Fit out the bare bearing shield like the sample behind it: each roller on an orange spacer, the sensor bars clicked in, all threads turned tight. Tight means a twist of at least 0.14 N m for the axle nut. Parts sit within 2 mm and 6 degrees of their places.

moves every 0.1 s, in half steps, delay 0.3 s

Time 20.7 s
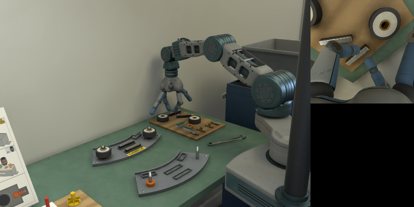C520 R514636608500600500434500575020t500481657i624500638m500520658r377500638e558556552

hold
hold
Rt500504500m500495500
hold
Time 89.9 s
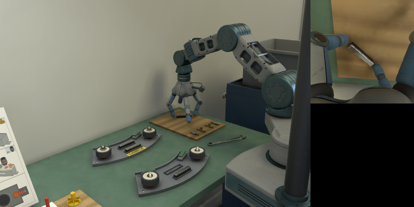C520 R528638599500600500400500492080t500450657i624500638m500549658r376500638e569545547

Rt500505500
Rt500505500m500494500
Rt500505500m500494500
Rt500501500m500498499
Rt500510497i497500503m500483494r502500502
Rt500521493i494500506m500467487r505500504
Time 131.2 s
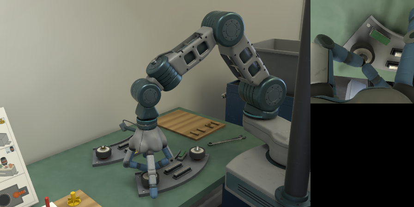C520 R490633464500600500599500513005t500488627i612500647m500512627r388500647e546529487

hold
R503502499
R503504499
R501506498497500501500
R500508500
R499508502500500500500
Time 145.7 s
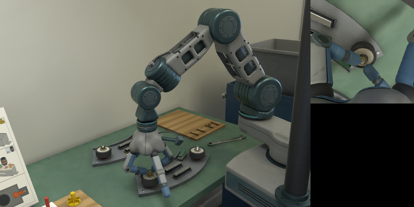C520 R490635464500600500419500441013t500484628i624500638m500516627r376500638e544527486

R500500500500378500500e504506502
R502500501502378501500
R502498501502378501500
R498498499500378500500
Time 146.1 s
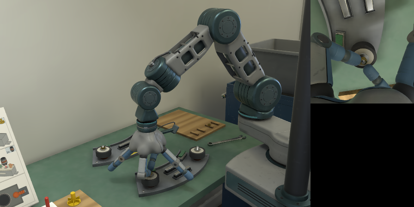C520 R490635464500600499496499400013t500484628i624500638m500516627r376500638e544527486

R500500500500378500500
R500500500499378502500
R500500500499404502500
R500500500500452500500
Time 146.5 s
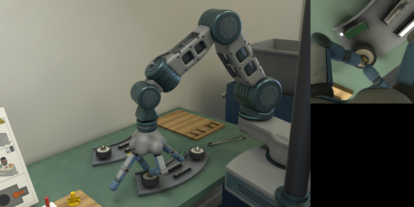C520 R490635464500600500576499435013t500484628i624500638m500516627r376500638e544528486

hold
hold
hold
Rt500505500m500495500
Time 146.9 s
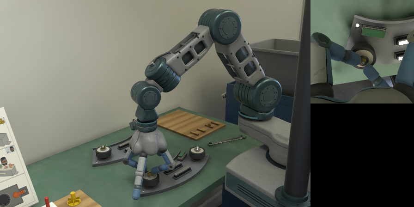C520 R490635464500600499596499473013t500484628i624500638m500516627r376500638e544527486

hold
Rt500505500m500495500
Rt500505500m500500499
Rt500500499m500499499
Rt500501498i498500502m500497497r502500502
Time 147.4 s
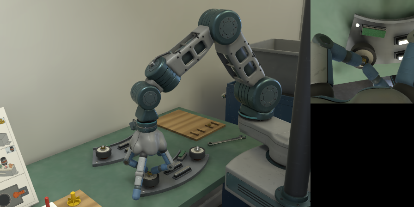C520 R490635464500600499596499473006t500488628i624500638m500513628r376500638e544527486

R502502501500526500500i496500504r504500504
R500500500500574500500i495500505r505500505
R500500500500608500500
R498500499500620500500i497500503r503500503e502504501
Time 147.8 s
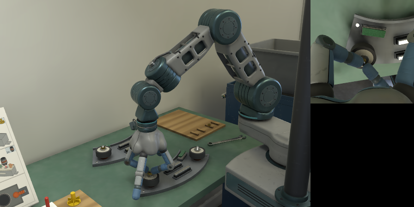C520 R490635464500600499596500471006t500489627i623500639m500514628r377500639e544527486

R497500501500624500500
R499500502500624500500
R500500500500622500500i499500501r501500501
R500500500498622499500
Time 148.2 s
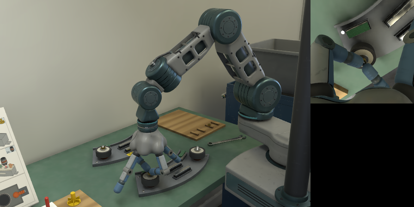C520 R490635464500600500548500412005t500489627i619500643m500513628r381500643e545528486

R500500500498622499500
R498500499498622499500
R498500499498622499500
R498500499498622499500
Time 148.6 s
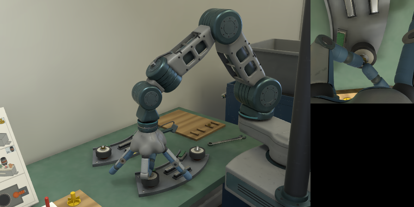C520 R490635464499600500461499408005t500489627i617500644m500513628r383500644e544527486

R498500499501622498500e500508500
R497500501501622498500m500499499
R497500501500624500500
R497502501500624500500m500499500
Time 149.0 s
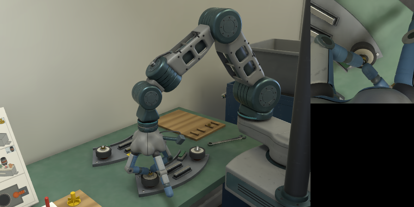C520 R490635464500600499404500473005t500488628i617500644m500512627r383500644e544527486

R497502501498622499500m500498499
R497500501498622499500
R497500501500622500500
R497500501500622500500
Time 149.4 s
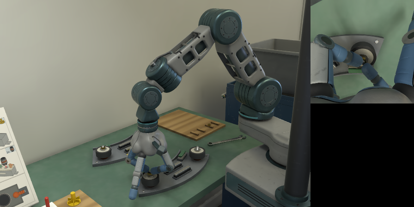C520 R491635464500600500419500559005t500488628i617500644m500512627r383500644e544527486

R497500501500624500500
R499502502500624500500
R499502502500622500500
R499500502500622500500
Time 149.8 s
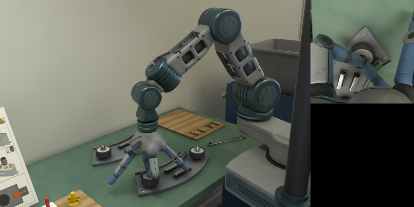C520 R490635464500600500495500600005t500488628i617500644m500512627r383500644e544527486

R499500502500596500500
R500500500500548500500
hold
hold
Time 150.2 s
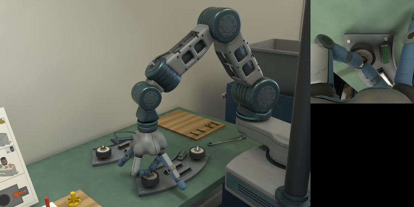C520 R490635464500600500574500567005t500488628i617500644m500512628r383500644e543526485

hold
Rt500501500m500499499
Rt500499500m500500499
Rt500498500m500502500
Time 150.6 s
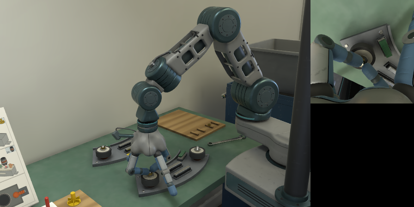C520 R490635464500600500582500558005t500488628i617500644m500512628r383500644e543526485

Rt500496500m500504500
Rt500496500i501500499r499500499
Ri504500497r496500497
Ri505500496r495500496
Ri505500495r495500495
R500500500500474500500
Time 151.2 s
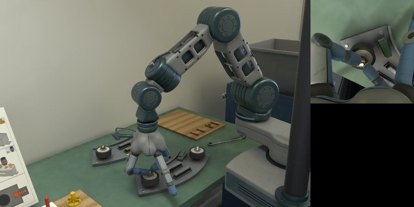C520 R490635464500600500582500558013t500484628i618500643m500516628r382500643e543526485

R500500500500426500500
R500500500500390500500i502500498r498500498e503510504
R500500500500378500500i501500499r499500499
R502500501500378500500
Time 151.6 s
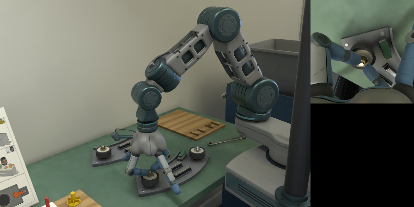C520 R490636464500600500565500576014t500484628i623500639m500516628r377500639e543526485

R500500500500378500500
R500500500500378500500
R500498500500378500500
R500500500500378500500
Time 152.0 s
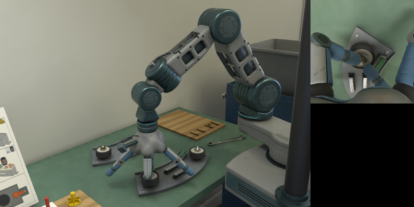C520 R490636464500600500482500598014t500484628i624500638m500516628r376500638e544527486

R498500499500378500500
R500500500500378500500
R500500500500378500500
R500500500500378500500
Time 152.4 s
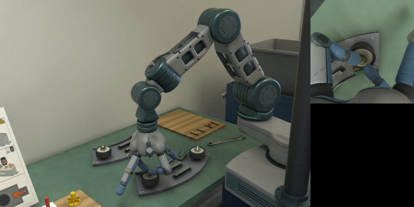C520 R490636464500600500412500547014t500484628i624500638m500516628r376500638e544527486

R500500500499378502500
R500500500499378502500
R500500500502378501500e504504500
R500500500502378501500
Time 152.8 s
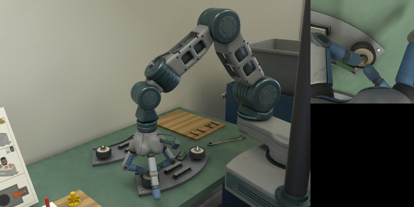C520 R490636464500600499408500460014t500484628i624500638m500516628r376500638e544527486

R500500500502378501500
R502498501500378500500
R500500500500378500500
R500500500500378500500
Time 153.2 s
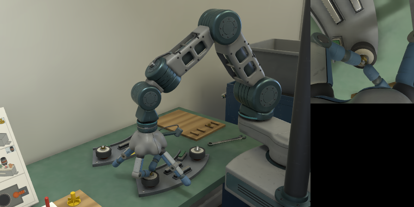C520 R490636464500600500474499403014t500484628i624500638m500516628r376500638e544527486

R500500500502378501500
R500500500501378503500
R500500500499378502500
R502500501500404500500
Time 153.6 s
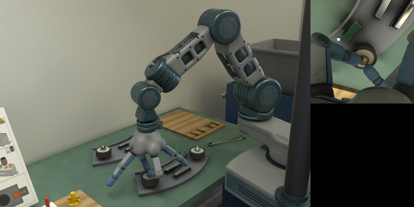C520 R490636464500600500559499419014t500484628i624500638m500516628r376500638e544527486

R500500500502452501500
hold
R500498500500500500500
hold
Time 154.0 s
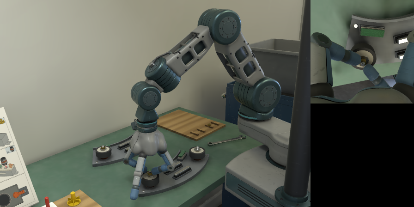C520 R490636464500600500596500473014t500484628i624500638m500516628r376500638e544527486

hold
Rt500505500m500495500
hold
Rt500505500m500495500
Rt500505499m500500499
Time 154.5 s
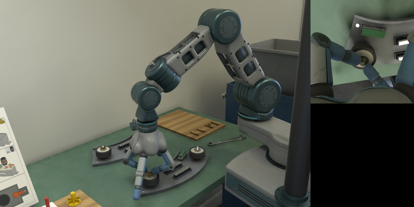C520 R490635464500600500596500473013t500484628i624500638m500516628r376500638e544527486

Rt500505500
Rt500501498i499500501m500497497r501500501
R503502499500508500500i496500504r504500504
R503502499500550500500i494500505m500495497r506500505e504506502
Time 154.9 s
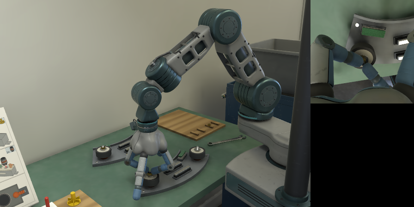C520 R490635464500600500596500473005t500490628i624500638m500514629r376500638e544527486

R500500500500594500500
R499500502500618500500i496500503r504500503
R499500502500622500500i495500504m500497498r505500504
R497500501498622499500i494500504r506500504
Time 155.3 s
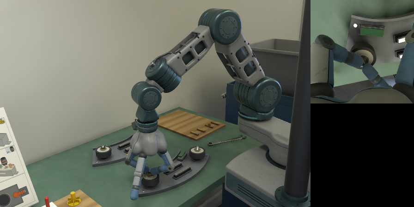C520 R490636464500600500587500450005t500489627i620500642m500513628r380500642e544528486

R497500501498622499500
R498500499500624500500
R500500500500624500500
R500500500498622499500
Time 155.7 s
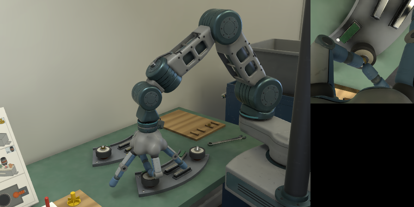C520 R490636464500600499516499401005t500489627i614500647m500513628r386500647e544527486

R500500500498622499500
R498500499498622499500e499508502
R498500499500622500500
R498500499500622500500
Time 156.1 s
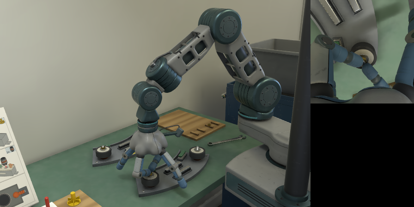C520 R490636464500600500433499426005t500489627i612500648m500512628r388500648e544527486

R498502499498622499500
R497500501498622499500
R497500501500622500500
R497500501500622500500
